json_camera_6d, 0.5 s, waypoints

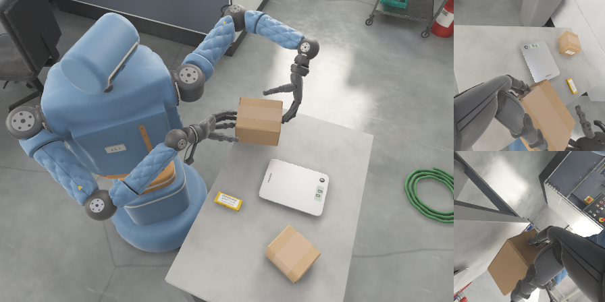R 27 -75 1059, 100 4 7, -3 -61 80, 96, tips 17 -13 122, 29 101 125, 6 108 124, -18 106 121. L 173 -158 1057, -83 51 24, -56 -78 -26, 96, tips 17 13 122, 29 -105 124, 6 -108 124, -18 -107 121. Camera 940, 0 -57 -82
{"right": {"position": [0.027, -0.075, 1.059], "rotation": [-0.079, 0.795, 0.602, -0.029, -0.606, 0.795], "gripper": 0.096, "thumb": [0.017, -0.013, 0.122], "index": [0.029, 0.101, 0.125], "middle": [0.006, 0.108, 0.124], "ring": [-0.018, 0.106, 0.121]}, "left": {"position": [0.173, -0.158, 1.057], "rotation": [-0.051, 0.348, -0.936, -0.562, -0.785, -0.261], "gripper": 0.096, "thumb": [0.017, 0.013, 0.122], "index": [0.029, -0.105, 0.124], "middle": [0.006, -0.108, 0.124], "ring": [-0.018, -0.107, 0.121]}}

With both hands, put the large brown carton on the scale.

{"right": {"position": [0.076, -0.005, 1.003], "rotation": [-0.102, 0.785, 0.611, 0.101, -0.603, 0.791], "gripper": 0.091, "thumb": [0.017, -0.013, 0.122], "index": [0.029, 0.107, 0.124], "middle": [0.006, 0.084, 0.127], "ring": [-0.018, 0.107, 0.121]}, "left": {"position": [0.198, -0.087, 1.005], "rotation": [-0.092, 0.342, -0.935, -0.470, -0.843, -0.262], "gripper": 0.089, "thumb": [0.017, 0.013, 0.122], "index": [0.028, -0.096, 0.126], "middle": [0.006, -0.085, 0.126], "ring": [-0.016, -0.089, 0.125]}}
